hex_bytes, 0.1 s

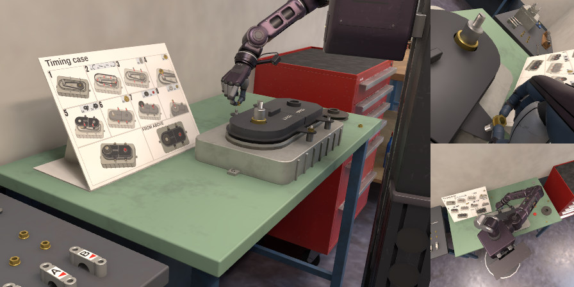R 82 343 1308, -1 100 0, -53 -1 -85, 6, tips 14 26 90, 15 50 92, 5 38 53, -9 34 48, -18 34 44. Base. Camera 455, 2 33 94, 100 -7 0

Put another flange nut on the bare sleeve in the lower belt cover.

7FF7FF81B800800800FFF8008008008008008008008008008008008007FB80D7F5800800800
